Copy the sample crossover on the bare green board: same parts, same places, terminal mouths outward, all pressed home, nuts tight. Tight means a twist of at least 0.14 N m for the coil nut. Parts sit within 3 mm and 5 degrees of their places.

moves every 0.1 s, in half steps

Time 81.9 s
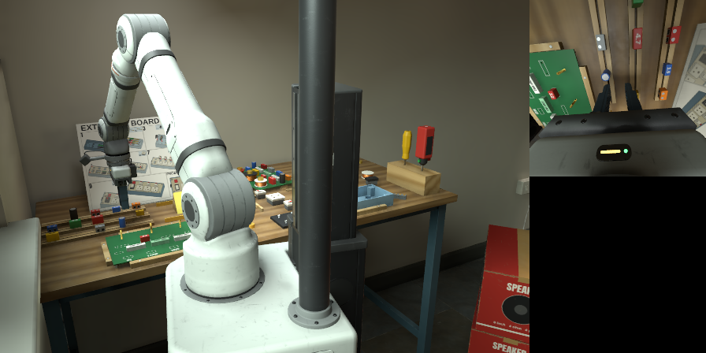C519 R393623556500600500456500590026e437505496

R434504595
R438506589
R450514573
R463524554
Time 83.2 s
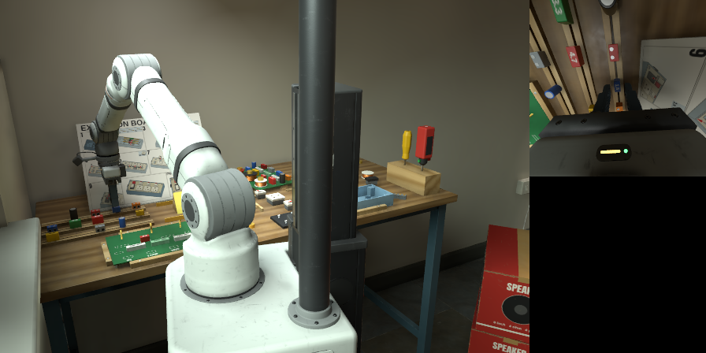C519 R379630576500600500456500590026e427526510

R502530499
R500524500500498500500
hold
hold
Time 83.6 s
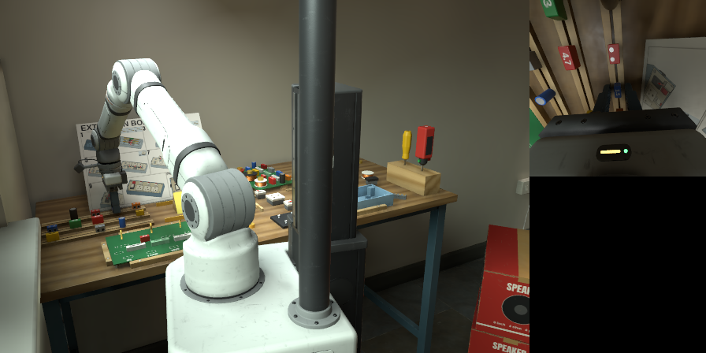C519 R379635576500600500455500589026e426528511

R500500500
R500500500500500500474
hold
hold
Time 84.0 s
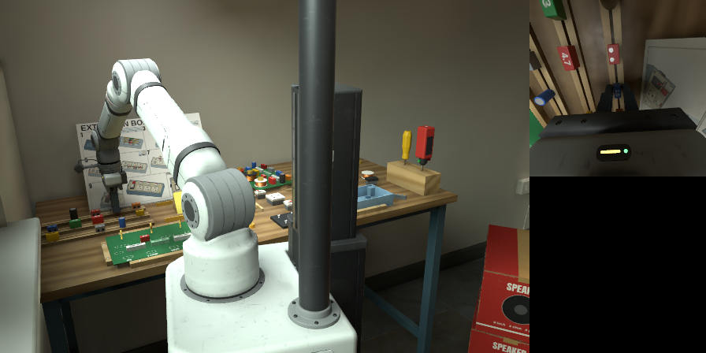C519 R379635576500600500455500589014e426528511

hold
hold
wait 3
R500488500
R502472499
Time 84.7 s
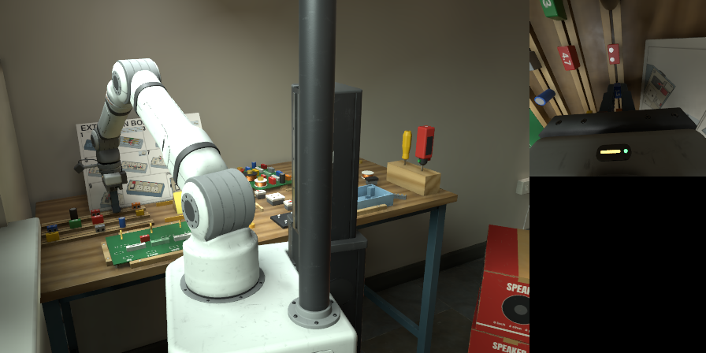C519 R379634576500600500455500589011e426528511

R502452499
R505440496
R524444484
R550460467
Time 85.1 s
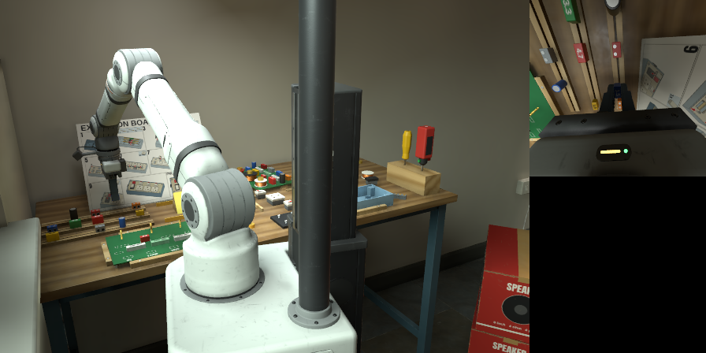C519 R381624574500600500455500589011e429521508

R575478453
R589490444
R594498441
R596498438
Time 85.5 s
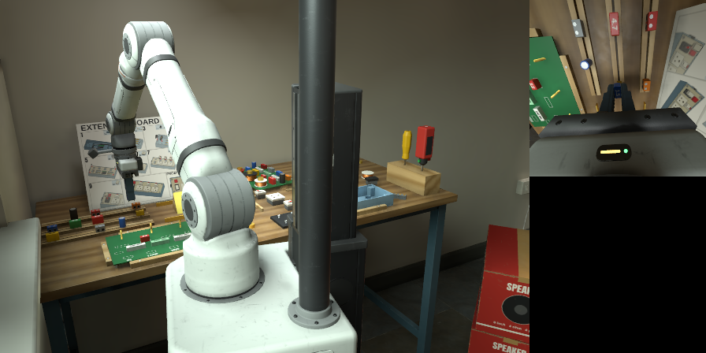C519 R398621563500600501455499589011e439507501

R596500438498502501500
R596498438
R596498440
R596500440
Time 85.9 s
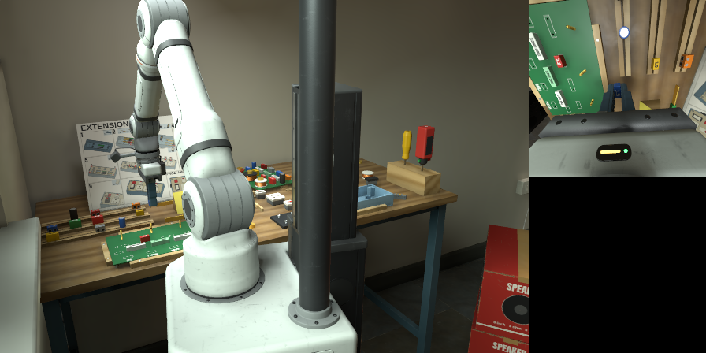C519 R418621551499600500456499590011e450496493

R594500439
R592502439
R587508445
R575518453
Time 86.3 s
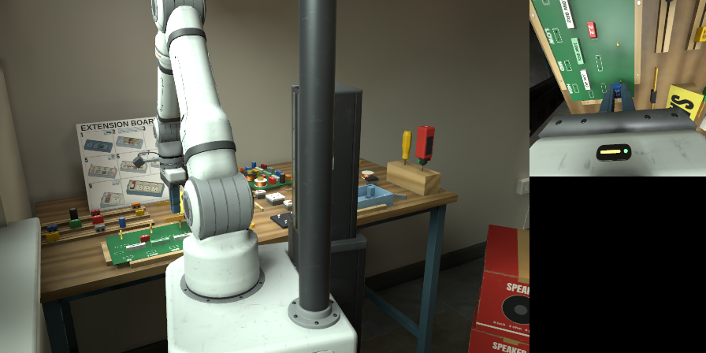C519 R437622538499600500456499590011e460489486

R550532467
R526540481
R508534493
R504522499
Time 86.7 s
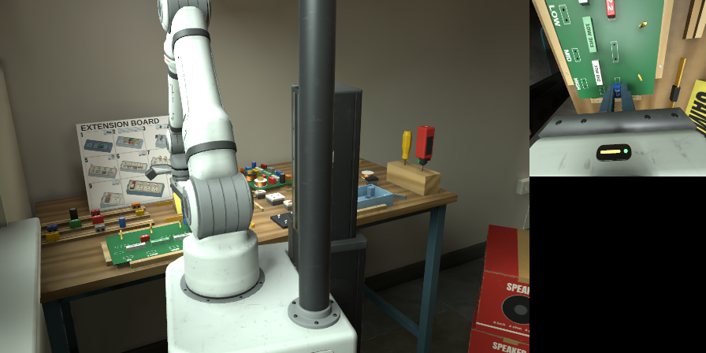C519 R444628533500600500456500590011e461490488

R500510500
R500506500
hold
hold
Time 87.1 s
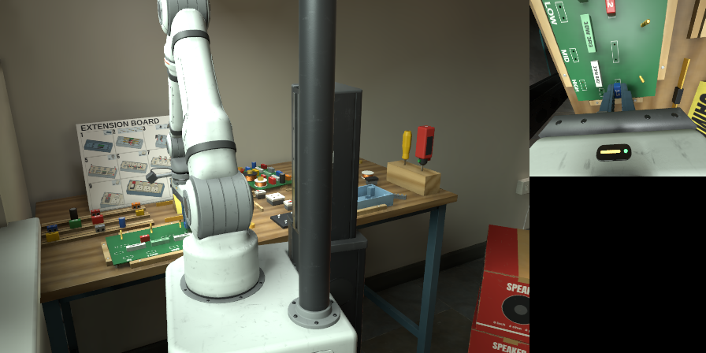C519 R445630533500600500456500590011e461491489

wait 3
R498502501
R499506503
R499510503
R501510502
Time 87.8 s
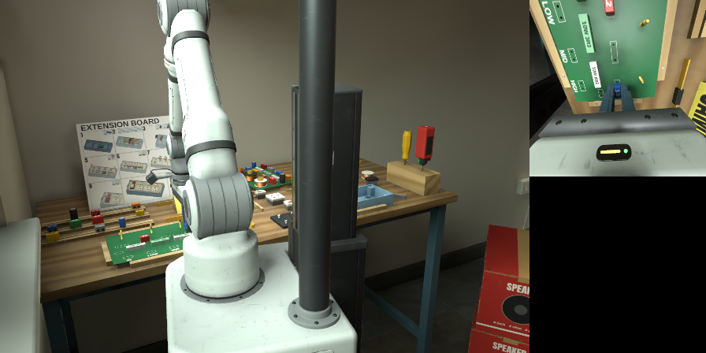C519 R445631534500600500456500590011e460492491

R500512500
R500512500
R500512500
R500516500
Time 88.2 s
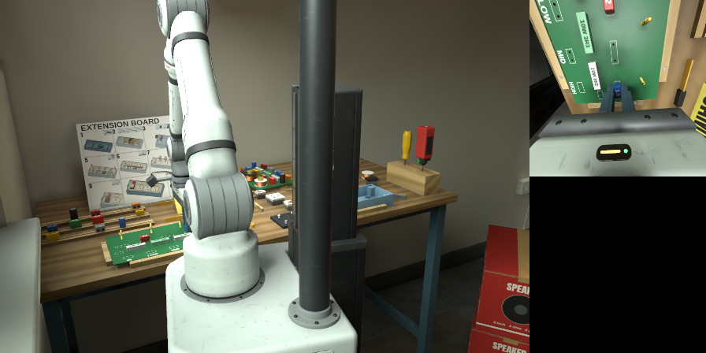C519 R445633534500600500456500590011e460493492

R500518500
R500516500
R500500500
hold
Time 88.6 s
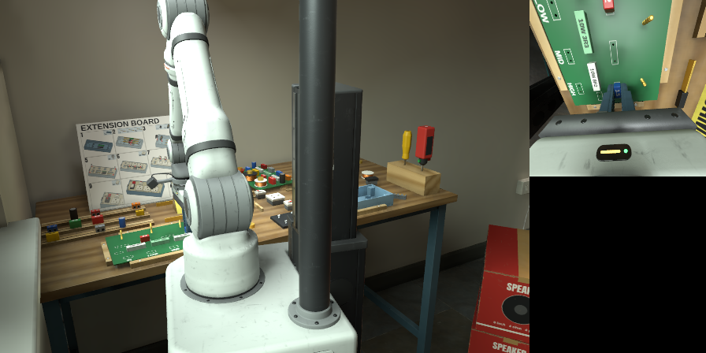C519 R445634534500600500456500590011e460493493

hold
hold
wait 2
R500500500500500500510
R500500500500500500509
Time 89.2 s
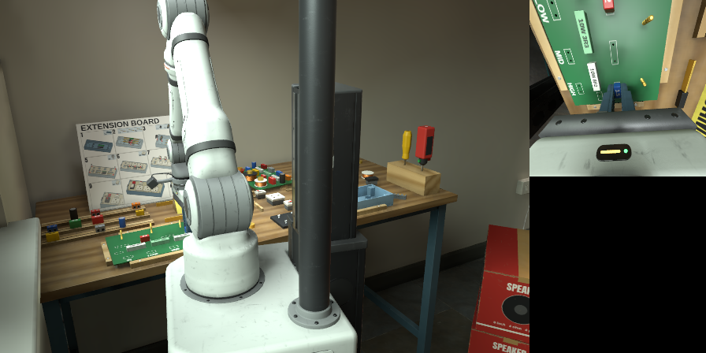C519 R445634534500600500456500590011e460493493

hold
hold
hold
R500490500
R500478500
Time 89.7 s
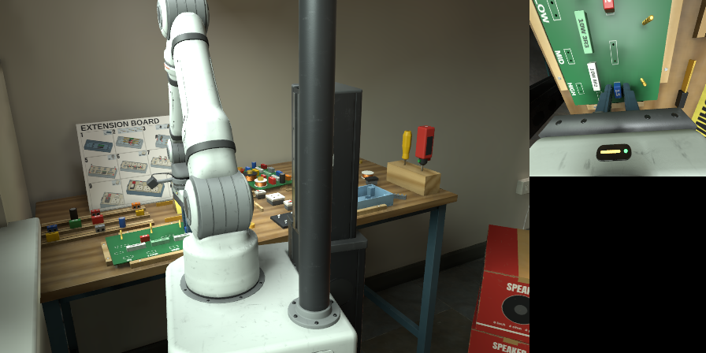C519 R445634534500600500456500590020e460493492

R496460501
R489448504
R461452510
R428468519500500500509
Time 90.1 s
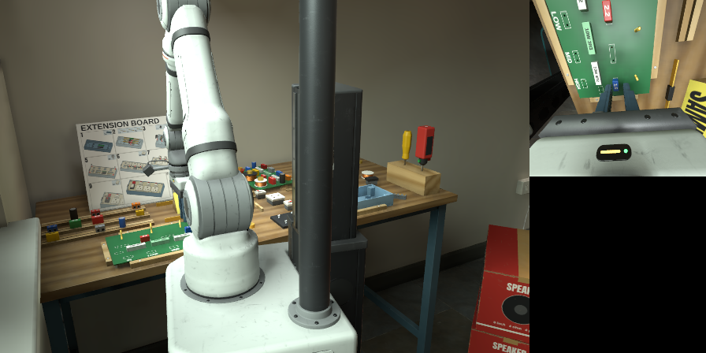C519 R441624535500600500456500590020e461489486

R402484529
R391496533
R388500531
R388500531500500500500
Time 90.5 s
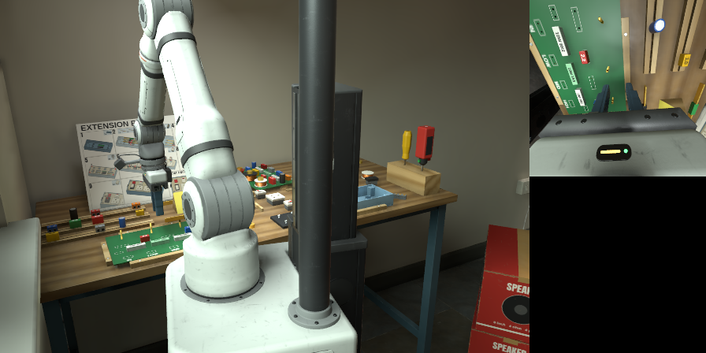C519 R420622541500600500456500590029e450493488

R388500531
R386500532
R387502534
R389502533
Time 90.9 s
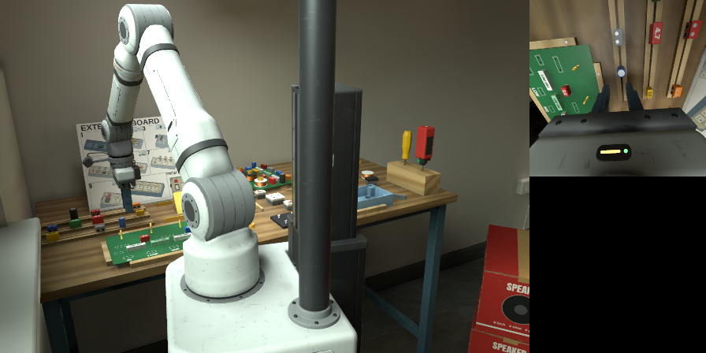C519 R396622548500600500456500590029e438501493

R394502530
R403504526
R423510522
R445518518
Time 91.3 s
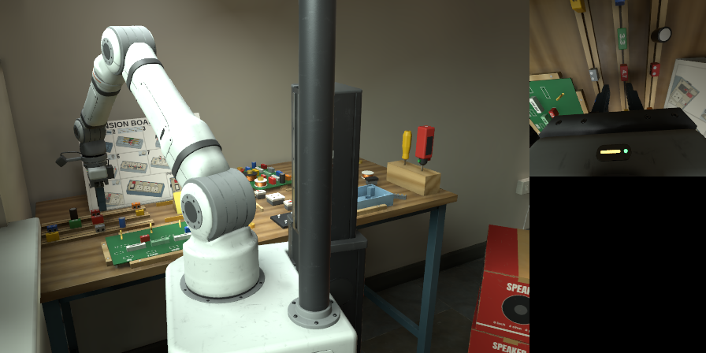C519 R376623553500600500456500590029e427511497

R467520508
R488518502
R500512500
R503508501
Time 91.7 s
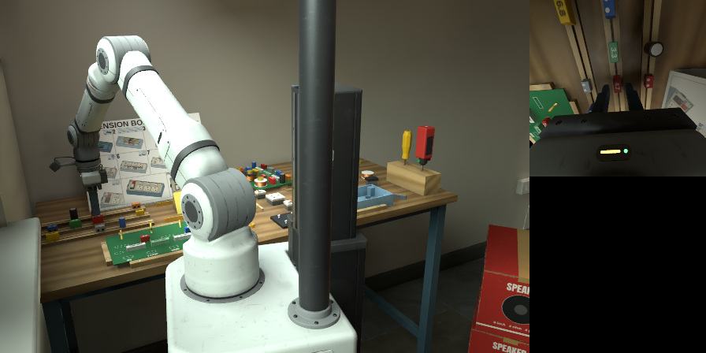C519 R372627554500600500456500590029e424515499

hold
hold
hold
R500506500
